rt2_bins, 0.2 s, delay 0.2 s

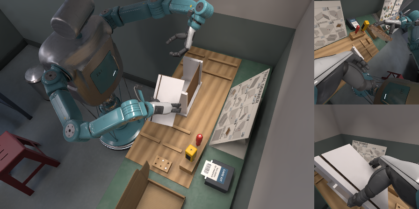R 589 -111 351, -26 62 -74, 96 24 -15, 96, tips 22 -15 122, 22 112 120, 3 110 122. L 503 140 427, -83 -43 -36, -54 47 70, 36, tips 15 -21 124, 21 -72 125, 4 -72 125. Base. Camera 866 -537 1172, -32 42 -85, 89 45 -11

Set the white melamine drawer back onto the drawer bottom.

0 122 135 136 157 138 135 0 128 128 128 128 128 128 128 128 128 128 128 128 128 128 128 158 128 128 128 128 128 128 128 128 128 128 128 128
